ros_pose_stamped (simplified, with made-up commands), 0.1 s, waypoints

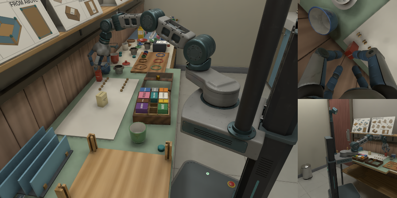R 822 -48 114, 36 16 -92, -45 90 -2, 46, tips 0 -33 158, 33 0 157, 0 33 157, -33 0 157. Base. Camera -85 760 600, 47 -70 -54, -84 -54 -2
pose: {position: {x: 0.8218, y: -0.0479, z: 0.1136}, orientation: {x: -0.226, y: 0.953, z: 0.034, w: 0.198}}
gripper: {position: 0.0464}
thumb: {thumb_x: 0.0000, thumb_y: -0.0327, thumb_z: 0.1577}
index: {index_x: 0.0326, index_y: 0.0000, index_z: 0.1575}
middle: {middle_x: 0.0000, middle_y: 0.0328, middle_z: 0.1574}
ring: {ring_x: -0.0325, ring_y: 0.0000, ring_z: 0.1574}
base: {forward: 0.0000, left: 0.0000, turn_left: 0.000}

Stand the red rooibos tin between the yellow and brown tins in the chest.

pose: {position: {x: 0.8225, y: -0.0473, z: 0.1140}, orientation: {x: -0.221, y: 0.954, z: 0.035, w: 0.201}}
gripper: {position: 0.0459}
index: {index_x: 0.0331, index_y: 0.0000, index_z: 0.1574}
middle: {middle_x: 0.0000, middle_y: 0.0327, middle_z: 0.1575}
ring: {ring_x: -0.0333, ring_y: 0.0000, ring_z: 0.1573}
base: {forward: -0.0001, left: 0.0000, turn_left: -0.001}
